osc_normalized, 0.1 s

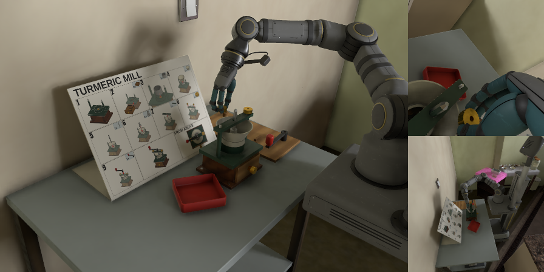R 463 160 197, 0 0 -100, -10 100 0, 18, tips 13 23 104, 19 53 105, 4 54 105. Base. Camera -87 907 640, 55 -67 -50, -76 -65 5

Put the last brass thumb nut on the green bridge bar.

[-0.038, 0.055, 0.009, 0.000, 0.007, 0.111, 0.93, 0.000, 0.000, 0.000, 0.000, 0.000, 0.000, 0.000, 0.000, 0.000, 0.000, 0.000, 0.000]
